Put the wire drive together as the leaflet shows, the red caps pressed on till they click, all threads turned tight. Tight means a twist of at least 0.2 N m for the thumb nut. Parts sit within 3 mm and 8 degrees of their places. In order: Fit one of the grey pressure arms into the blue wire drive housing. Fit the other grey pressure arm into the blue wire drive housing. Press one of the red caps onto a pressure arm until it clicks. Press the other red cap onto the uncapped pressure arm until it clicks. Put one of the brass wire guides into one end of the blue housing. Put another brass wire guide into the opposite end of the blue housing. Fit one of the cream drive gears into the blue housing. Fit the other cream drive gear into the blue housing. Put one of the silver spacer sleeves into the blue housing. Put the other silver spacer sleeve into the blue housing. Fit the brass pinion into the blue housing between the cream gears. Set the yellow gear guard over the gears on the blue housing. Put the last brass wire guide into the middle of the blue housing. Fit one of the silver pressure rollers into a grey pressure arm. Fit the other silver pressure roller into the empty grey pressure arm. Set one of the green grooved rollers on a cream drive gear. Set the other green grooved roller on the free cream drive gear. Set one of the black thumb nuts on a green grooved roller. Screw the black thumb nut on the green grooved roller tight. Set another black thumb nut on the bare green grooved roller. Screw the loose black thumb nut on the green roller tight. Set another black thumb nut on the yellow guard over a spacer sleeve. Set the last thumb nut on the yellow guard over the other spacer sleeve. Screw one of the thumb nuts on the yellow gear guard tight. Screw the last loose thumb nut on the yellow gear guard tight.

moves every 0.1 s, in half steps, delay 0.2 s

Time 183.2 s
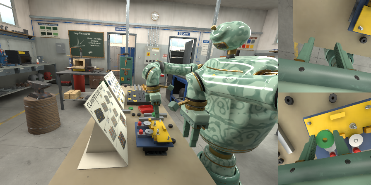C516 R527572399519598502505501400038e532516470 L549572349500600500492500600046e583511286

hold
hold
hold
hold
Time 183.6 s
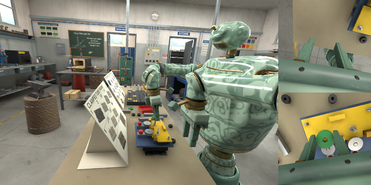C516 R527575399520598501507500400038e532518469 L549572349500600500492500600046e583511286

R497504503
R495510503
R497514503
R500516502
R500524500
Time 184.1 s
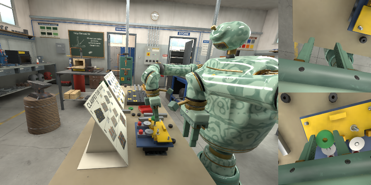C516 R526577399520598501507500400038e532519469 L549572349500600500492500600046e583511286

R500532500
R502532500
R500524500500500502500
R500514502
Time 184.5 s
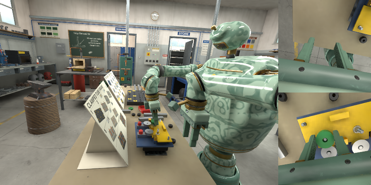C516 R526582399520598501507500400038e532522469 L549572349500600500492500600046e583511286

hold
hold
R500502502500500500510 L500500500
R500502502500500500507
hold
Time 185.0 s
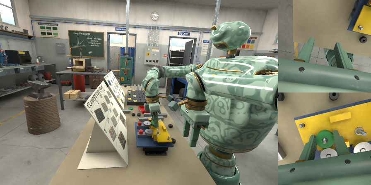C516 R527585399520598501507500400038e532524469 L549572349500600500492500600046e583511286

hold
R500486500
R500464500
R498446508 L500502510500500502497
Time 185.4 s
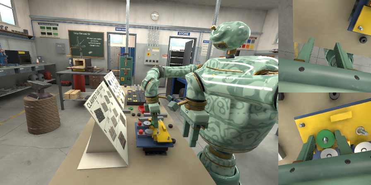C516 R526585399520598501507500400045e532524469 L549572349500600500492500600046e583512286

R492438525 L501508529
R479446555501500502500 L500518560499500506500e447508531
R465468592501500504500 L497526590499500512500
R455492617501500506511 L496534612498502516500
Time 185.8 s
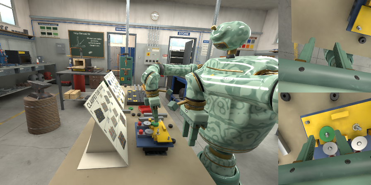C516 R526576401519598501507500400045e532518471 L549573352499600500492500600043e581511287

R451508628501500506500 L495540622499502520500
R451516628500500508500 L498544619499500520500
R451520626500500508500 L499548607502500519500
R453522627500500508500 L501548582501502513500
